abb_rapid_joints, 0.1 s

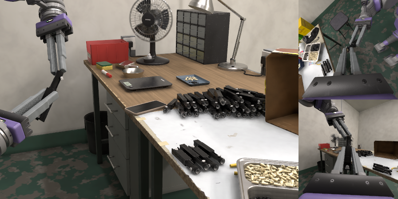R joints 14 4 155 116 62 73, 352 -84 945, 71 66 25, 69 -72 -6, 19. L joints -7 -1 85 45 80 57, 384 -45 997, -5 -71 -70, -86 39 -32, 10. Torso joints 165. Camera 322 -815 1172, 33 89 -32, 94 -35 0
T_ROB_R: MoveAbsJ [14.1,4.2,154.8,116.0,62.0,72.7], vmax, fine, tool0;
T_ROB_R: g_MoveTo 19.3;
T_ROB_L: MoveAbsJ [-7.3,-0.8,85.0,44.8,80.1,57.2], vmax, fine, tool0;
T_ROB_L: g_MoveTo 10.0;
Set_torso [165.2];

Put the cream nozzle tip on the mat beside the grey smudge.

T_ROB_R: MoveAbsJ [13.5,4.0,154.5,116.7,61.4,72.5], vmax, fine, tool0;
T_ROB_R: g_MoveTo 0.4;
T_ROB_L: MoveAbsJ [-9.1,5.0,82.0,39.7,86.8,59.2], vmax, fine, tool0;
T_ROB_L: g_MoveTo 0.0;
